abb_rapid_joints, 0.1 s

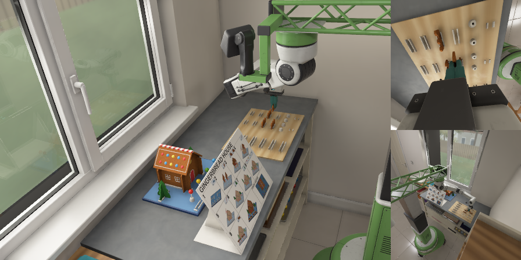R joints 19 62 87 80 -61 -88 -9, 548 -463 115, 0 -1 -100, -100 -1 0, 5. Torso joints 599. Base. Camera 38 1234 1052, 45 -73 -52, -88 -46 -11
MoveAbsJ [18.8,61.8,86.7,80.5,-61.5,-88.0,-9.2], vmax, fine, tool0;
g_MoveTo 4.6;
Set_torso [598.9];
Set_base [0.0,0.0,0.0];

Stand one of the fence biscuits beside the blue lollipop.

MoveAbsJ [9.0,60.6,89.4,90.5,-61.3,-90.8,-9.5], vmax, fine, tool0;
g_MoveTo 0.4;
Set_base [0.1,0.0,0.0];
